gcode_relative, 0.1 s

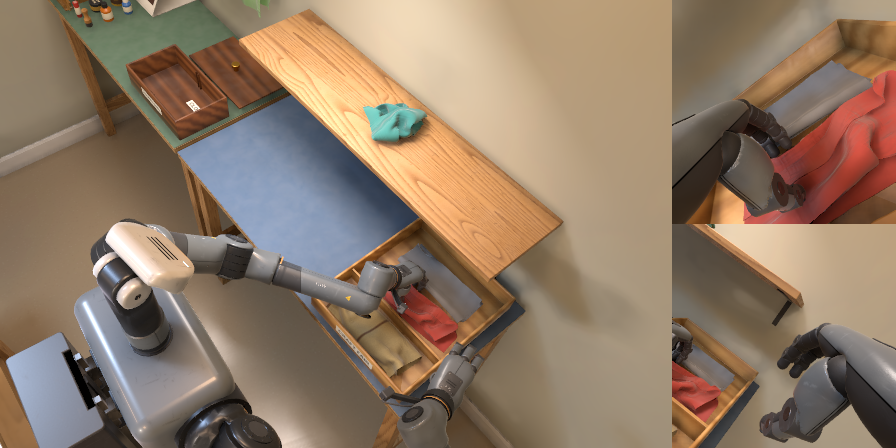R 548 -256 1085, 47 21 -86, 83 23 51, 56, tips 17 10 124, 27 83 125, 6 83 124, -16 83 121. L 687 5 869, 12 -4 -99, -99 -11 -11, 44, tips 17 -16 123, 26 -77 125, 6 -77 124, -15 -77 121. Base. Camera 42 -456 2259, 36 44 -82, 82 -57 5

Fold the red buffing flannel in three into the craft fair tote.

T2 G91 G1 X1.5 Y-0.3 Z0.5 A0.1 B-0.2 C0.0 S44.6
